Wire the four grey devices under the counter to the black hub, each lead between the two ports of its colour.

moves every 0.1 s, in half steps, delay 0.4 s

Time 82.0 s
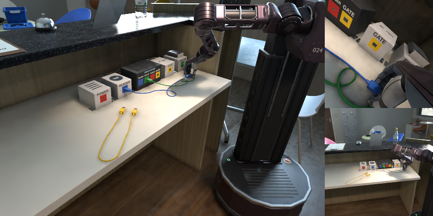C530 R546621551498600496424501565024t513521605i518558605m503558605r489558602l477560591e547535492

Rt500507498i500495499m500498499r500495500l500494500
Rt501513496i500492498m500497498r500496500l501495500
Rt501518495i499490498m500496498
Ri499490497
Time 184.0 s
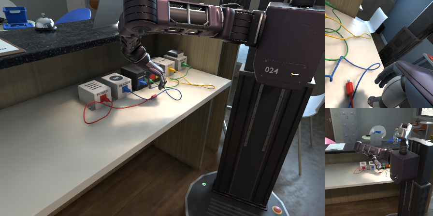C530 R500603476499600504600500508027t513520605i518559605m503559605r489559602l477561592e489523414

hold
hold
R505500507499506504500
R507502514501514508500
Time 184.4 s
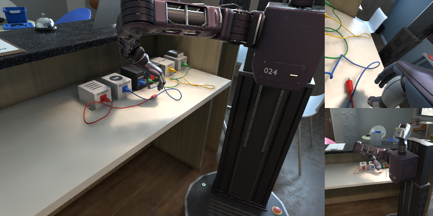C530 R499603475500600504600500508027t513520605i518559605m503559605r489559602l477561592e488523414

R512506523501524515500
R514506529501530516500
R516508533502532518500
R514508533503532520500
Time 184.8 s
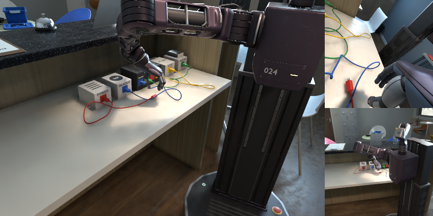C530 R499603475499600504600501507027t513520605i518559605m503559605r489559602l477561592e488523415

R514508533505534521500
R516508533507534521500
R516510533507534519500
R516512533508534518500
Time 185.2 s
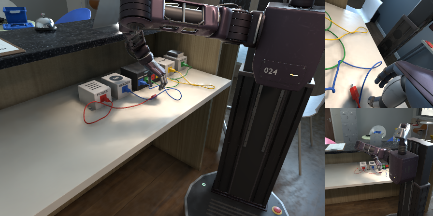C530 R501604480489599506599511488027t513520605i518559605m503559605r489559602l477561592e486522423

R515516531508534518500
R512522530510532518500
R512538521508524512500
R508550510505514507500
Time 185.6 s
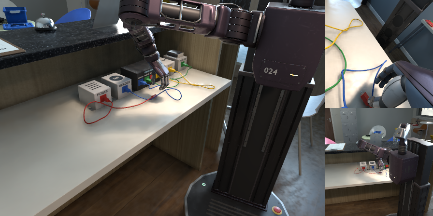C530 R503606487478597514591526467027t513520605i518559605m503559605r489559602l477561592e485521432

R498546494501506504500
R492532482
R486518473
R483506470
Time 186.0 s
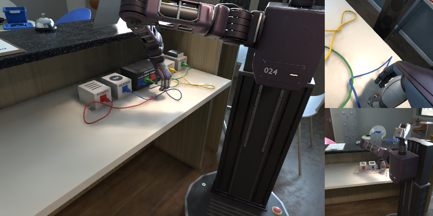C530 R506611494472593525579537451027t513520605i518559605m503559605r489559602l477561592e484523440

R483502470
R483500470t500503500i500497500m500497500r500497500l500497500
R484500474t500505499i500499500m500499500r500495500l500495500
R486500477t500502500i500498500m500498500r500498500l500498500
